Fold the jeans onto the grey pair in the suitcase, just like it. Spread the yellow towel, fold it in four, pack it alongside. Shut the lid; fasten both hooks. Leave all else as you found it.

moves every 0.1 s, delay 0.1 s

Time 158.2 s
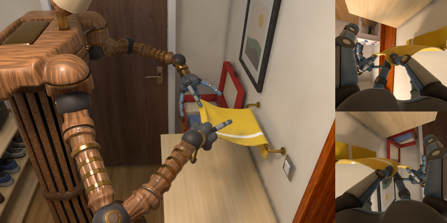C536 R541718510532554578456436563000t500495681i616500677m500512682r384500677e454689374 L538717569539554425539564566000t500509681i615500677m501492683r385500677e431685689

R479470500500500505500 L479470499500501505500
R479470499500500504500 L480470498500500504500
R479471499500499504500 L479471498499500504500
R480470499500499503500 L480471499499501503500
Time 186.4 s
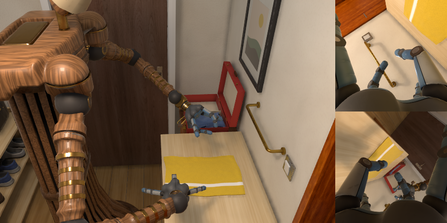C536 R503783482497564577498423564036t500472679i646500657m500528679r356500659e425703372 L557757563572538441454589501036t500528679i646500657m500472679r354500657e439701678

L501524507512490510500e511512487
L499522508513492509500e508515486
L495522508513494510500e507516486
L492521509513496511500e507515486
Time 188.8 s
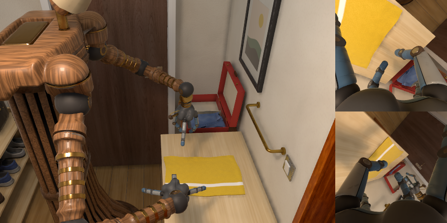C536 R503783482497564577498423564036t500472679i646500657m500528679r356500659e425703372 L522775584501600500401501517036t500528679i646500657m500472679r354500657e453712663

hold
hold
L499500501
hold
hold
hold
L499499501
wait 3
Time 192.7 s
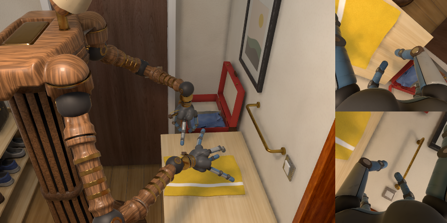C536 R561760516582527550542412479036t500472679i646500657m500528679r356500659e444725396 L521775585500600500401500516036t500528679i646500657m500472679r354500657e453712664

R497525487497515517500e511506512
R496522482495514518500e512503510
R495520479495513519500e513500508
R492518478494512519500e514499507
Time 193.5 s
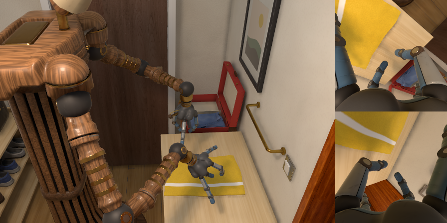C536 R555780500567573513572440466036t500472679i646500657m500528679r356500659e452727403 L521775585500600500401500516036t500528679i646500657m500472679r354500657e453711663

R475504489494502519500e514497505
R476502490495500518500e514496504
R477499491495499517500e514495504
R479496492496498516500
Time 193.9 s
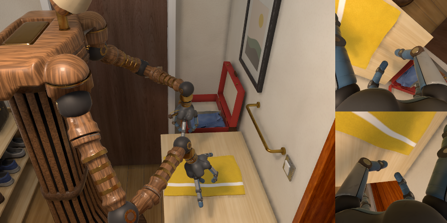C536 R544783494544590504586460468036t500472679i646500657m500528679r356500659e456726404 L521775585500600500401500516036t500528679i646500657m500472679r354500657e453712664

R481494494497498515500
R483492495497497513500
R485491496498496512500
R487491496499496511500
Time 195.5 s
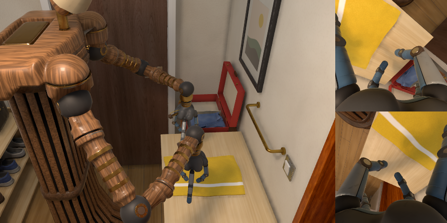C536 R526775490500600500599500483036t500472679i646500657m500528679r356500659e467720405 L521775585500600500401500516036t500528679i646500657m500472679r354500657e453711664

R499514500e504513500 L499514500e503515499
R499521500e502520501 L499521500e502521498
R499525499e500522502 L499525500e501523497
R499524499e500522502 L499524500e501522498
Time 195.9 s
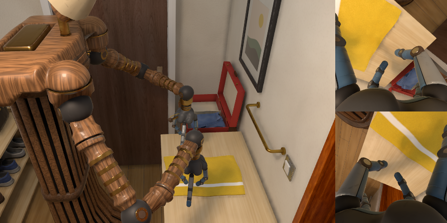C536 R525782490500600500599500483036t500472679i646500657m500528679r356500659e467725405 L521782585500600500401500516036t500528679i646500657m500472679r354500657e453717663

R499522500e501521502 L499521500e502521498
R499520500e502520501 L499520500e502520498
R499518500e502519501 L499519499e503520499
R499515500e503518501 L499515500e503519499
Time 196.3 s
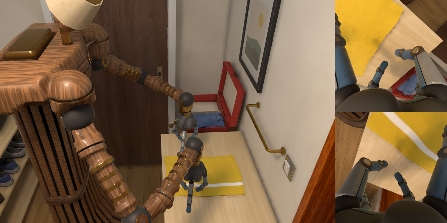C536 R525792490500600500599500483036t500472679i646500657m500528679r356500659e467735405 L521792585500600500401500516036t500528679i646500657m500472679r354500657e453727663

R499509500e504514501 L499508500e504514500
hold
hold
hold
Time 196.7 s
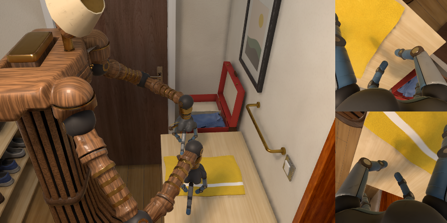C536 R526796490500600500599500483036t500472679i646500657m500528679r356500659e467741404 L522796585500600500401500516036t500528679i646500657m500472679r354500657e453733664

hold
hold
R506500502 L506500498
R513500504 L513500495
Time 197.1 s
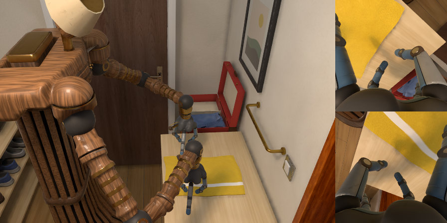C536 R526796490500600500599500483036t500472679i646500657m500528679r356500659e467740404 L522796585500600500401500516036t500528679i646500657m500472679r354500657e453733664

R521500507 L521501493
R527501509 L528501492
R529502509 L530501491
R529502509e522490515 L530502491
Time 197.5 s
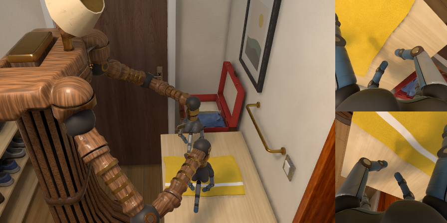C536 R536796493499600500599501483036t500472679i646500657m500528679r356500659e474739409 L533796582499600500401499516036t500528679i646500657m500472679r354500657e461732659

R529502509500499499500 L529502492
R529503509 L529503493e524492485
R529504509 L530504493e524492484
R529504508 L530504493e522493482
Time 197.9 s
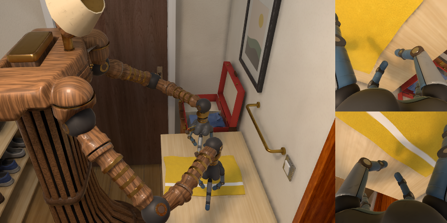C536 R550798497499600499599501484036t500472679i646500657m500528679r356500659e483735416 L546798578499600500401499516036t500528679i646500657m500472679r354500657e471729652

R529504508 L530504493e521493481
R529505508 L529505493
R529506508 L529506494
R529507508 L529506495
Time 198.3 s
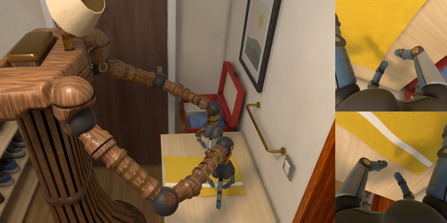C536 R563800501499600500599501484036t500472679i646500657m500528679r356500659e491731424 L560801575499600500401499516036t500528679i646500657m500472679r354500657e480726644

R529507507e518489522 L530506495501500499500
R529507506501500499500e519488523 L530507495
R529508506501500500500e517489526 L529509496
R528510506501500501500e517489530 L528511496500500500500
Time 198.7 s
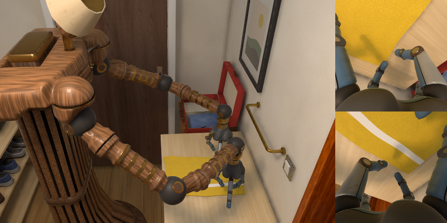C536 R577804504498600500599502484036t500472679i646500657m500528679r356500659e499726433 L574804573498600500401498516036t500528679i646500657m500472679r354500657e489723634

R527513505 L527513497500500501500
R526515505500500500500 L527514497501500501500
R524514504500500500500 L524514498
R521512503500500500500 L521512498500500500500
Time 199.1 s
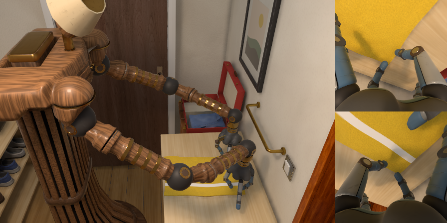C536 R589810507495600501599505484036t500472679i646500657m500528679r356500659e506722447 L587810571495600501401495516036t500528679i646500657m500472679r354500657e497719620

R515510502500500500500 L515510499
R509506501 L509506499501500499500
R503502500 L503502501
hold
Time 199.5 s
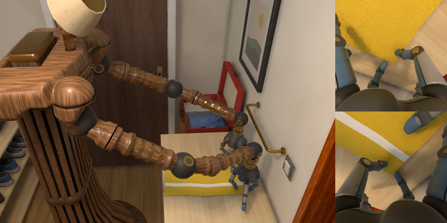C536 R596815508494600501599506484036t500472679i646500657m500528679r356500659e510719459 L593815570494600501402494516036t500528679i646500657m500472679r354500657e502717608

hold
L498499500
R499499500
hold
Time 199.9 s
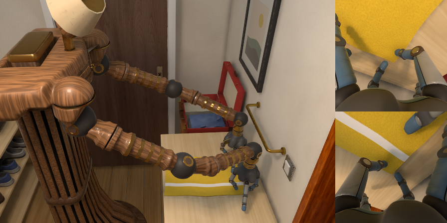C536 R596815508495600501599505484036t500472679i646500657m500528679r356500659e509719459 L593815571495600501401495516036t500528679i646500657m500472679r354500657e502717608

L498498500
hold
hold
hold
L498499499
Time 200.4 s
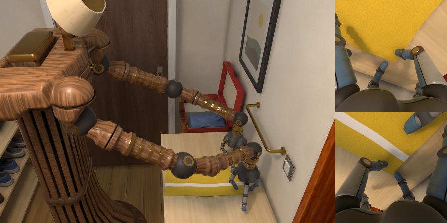C536 R596815508495600501599505484036t500472679i646500657m500528679r356500659e509719459 L593815571495600501401495516036t500528679i646500657m500472679r354500657e502717608

R498501500 L498500499
R498502500 L498501500
R498502500 L498501501
R498502500 L498501500
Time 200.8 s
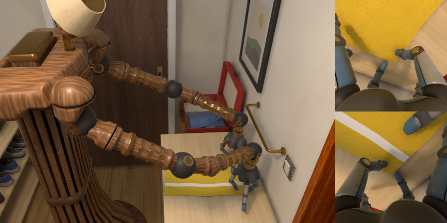C536 R596816508495600501599505484036t500472679i646500657m500528679r356500659e509719460 L593815570495600501401495516036t500528679i646500657m500472679r354500657e502717607

R498502500
R498501499
R497501499 L498500500
hold
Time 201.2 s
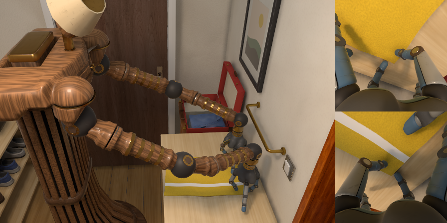C536 R596817508495600501599505484036t500473679i646500657m500528679r356500659e509719460 L593816570495600501401495516036t500528679i646500657m500472679r354500657e502717607

L498500500
R498502500t500499500 L498500500
L498500500
Rm500501500 L498500500
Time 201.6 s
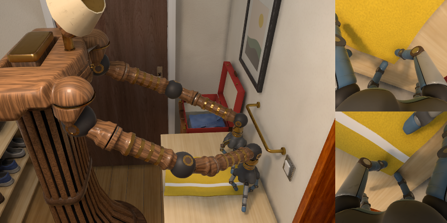C536 R596817508495600501599505484035t500472679i646500657m500527679r356500659e509719460 L593817570495600501401495516036t500528679i646500657m500472679r354500657e502717607

R497501500 L498501500
hold
L498500500
Rt500499501
L498500500
Rm500501501
hold
Rt500499501
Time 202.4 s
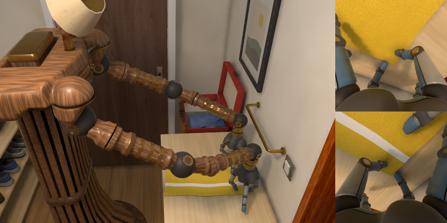C536 R596817508495600501599505484035t500473679i646500657m500528679r356500659e509719460 L593817571495600501401495516035t500528679i646500657m500473679r354500657e502717606

R497502500t500504500m500496500r498500498 Lt500496500m500505500
Rt500505500 L497501500
R496502500t500505500m500495500 L496502500t500495500
R496501500t500505500m500496500 Lt500495500m500505500
R496502500t500505500m500496500 L496501501
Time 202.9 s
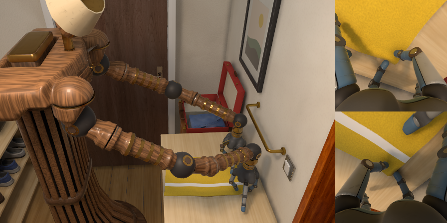C536 R595817508495600501599505484026t500478679i646500657m500523679r357500660e509719460 L592817570495600501401495516026t500523679i646500657m500477678r354500657e502718607

R496502499t500505500m500495500 L496502501t500495500m500504500
Rt500499500 L496502501t500496500m500504500
R497502499m500495500 Lt500496500m500504500
Rm500495500 L497502500t500496500m500504500
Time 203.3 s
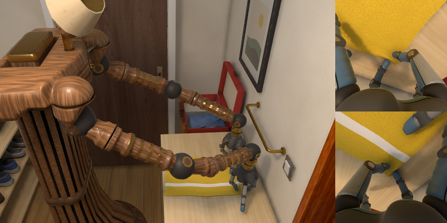C536 R594817508495600501599505484017t500482678i646500657m500518679r357500660e509720459 L591817571495600501401495516015t500517679i646500657m500482678r354500657e501718608

R496502500t500498501m500496500 L496502500t500496500m500504500
R495502500t500498501m500496500 Lt500496500m500504500
Rm500496500 L496502501t500500501m500504500
R496502499m500496500 L496502501t500502500m500504500
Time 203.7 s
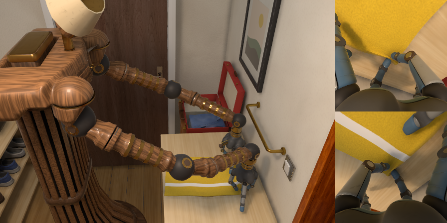C536 R594817509495600501599505484011t500482677i646500657m500513678r357500660e508721458 L591817571495600501401495516006t500513679i646500657m500487679r354500657e501719609

R495503500m500496501 L496502500m500505500
Rm500496501 Lm500505500
Rm500496502 Lm500505501
Rm500495502 Lm500506502
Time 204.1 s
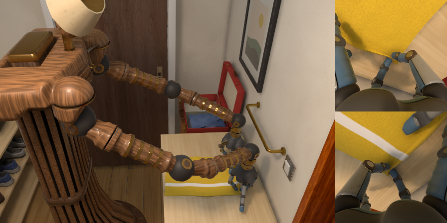C536 R594817508495600501599505484006t500482677i646500657m500507679r357500660e508721458 L590817571495600501401495516004t500515678i646500657m500492679r354500657e500719610

R496503500m500495501 L497503501t500492496i497500503m500511493r502500502
R496503500t500507497i497500503m500489491r499500499 Lt500482490i493500506m500522482r505500504
Rt500517491i494500505m500477481r503500502 L496503501t500474485i493500506m500530473r508500506
Rt500522487i492500506m500470474r506500505 L497502501i492500506r508500506
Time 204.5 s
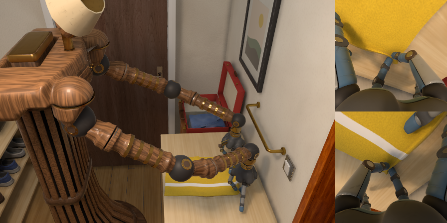C536 R593817508495600501599505484001t500481678i645500659m500502679r358500661e508721457 L590817571495600501401495516001t500514678i642500661m500493679r358500660e500719610

Ri492500506m500469476r507500506 Li492500506m500533475r508500506
Rt500518489i492500506r506500504 Li492500506r508500505
Ri492500505r505500503 Li492500505r508500505
Ri492500505r505500503 Li492500505r508500505
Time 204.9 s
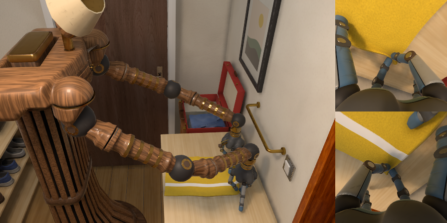C536 R593817508495600501599505484000t500484677i635500666m500503679r368500669e508721457 L590817571495600501401495516001t500513678i633500668m500492680r368500667e500719610

Ri492500505r507500504 Li492500505r506500504
Ri492500505r508500504 Li492500505r506500504
Ri492500504r507500504 Li492500504r506500504
Ri492500504r506500503 Lr507500504
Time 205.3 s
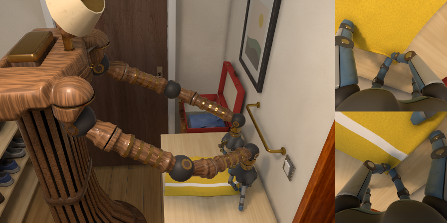C536 R593817508495600501599505484000t500484677i625500672m500503679r376500673e508721457 L590817571495600501401495516001t500513678i623500674m500492680r375500672e500719610

R497501500i493500504r506500503 L497501501r507500504
R495499500500500499500 L495499501500500499500i496500502r506500503
R492496500500500498500i496500502r504500501 L493496501500500498500
R491492499500500498500r503500501 L490492500499500498500i497500501
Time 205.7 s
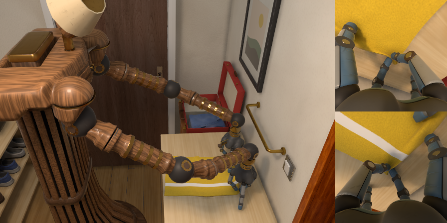C536 R592817509496600501599504484000t500484677i617500676m500503679r382500676e507722456 L589817571496600501401496516001t500512678i617500676m500492680r383500676e500720612

R490489499499500497500 L489490500499500497500
R490489499499500497500 L489489500499501497500
R490490499500500497500 L489490500499501497500
R490490499500500497500 L490490500500500497500
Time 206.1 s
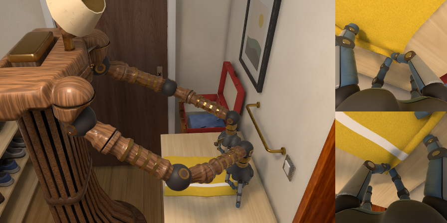C536 R589813508501600500599499484000t500484677i615500677m500503679r385500677e505724448 L585812571501600500401501517001t500512678i615500677m500492680r384500677e495722621

R491491499500500497500 L490490500500500497500
R492491499500500497500 L491491500499500498500
R493492500 L493493500499500498500
R495494500499500499500 L495494500
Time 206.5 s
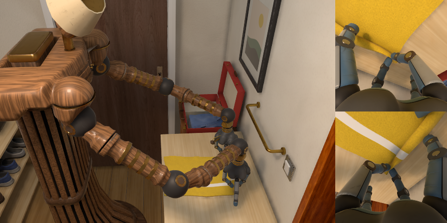C536 R585809508506600500599494484000t500484677i615500677m500504679r385500677e502727442 L582809571505600499402505517001t500512678i615500677m500492680r384500677e491724628

R496497500 L496496500
hold
hold
hold
hold
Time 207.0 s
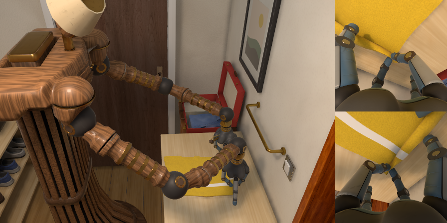C536 R585808508506600499598494484000t500484677i615500677m500504679r385500677e501727440 L581808571506600499402506517001t500512678i615500677m500492680r384500677e490725629

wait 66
Le496512490
Le492521485
Le492520484
L499499500500500499500e494517484
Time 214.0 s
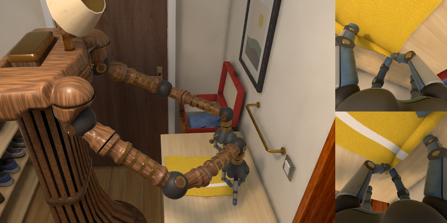C536 R585808508506600499598494484000t500484677i615500677m500504679r385500677e501727440 L581808571506600499402506517001t500512678i615500677m500491680r384500677e488730627

L499500499e494517482
Le495516481
Le495514481
Le496513481
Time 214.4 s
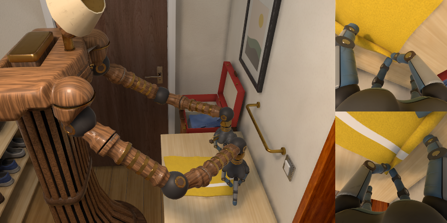C536 R585808508506600499598494484000t500484677i615500677m500504679r385500677e501727440 L581808571506600498402506517001t500512678i615500677m500491680r384500677e484738621

Le496512481
Le497510480
Le497509480
Le497508481
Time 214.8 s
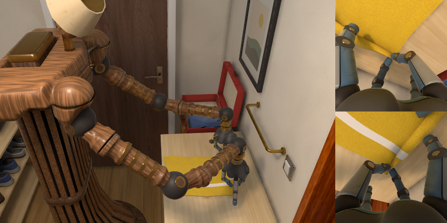C536 R585808508506600499598494484000t500484677i615500677m500504679r385500677e501727440 L581808571506600498402506517001t500512678i615500677m500491680r384500677e480744613

L499499500e498507481
Le499506481
Le499506481
Le499505481
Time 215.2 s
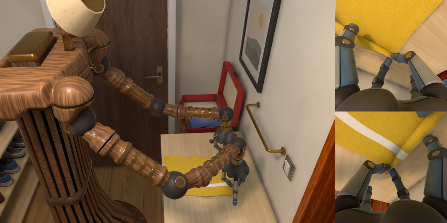C536 R585808508506600499598494484000t500484677i615500677m500504679r385500677e501727440 L581808571506600498402506517001t500512678i615500677m500491680r384500677e478749605

Le499504481
Le500503482
Le500502482
Le500501482
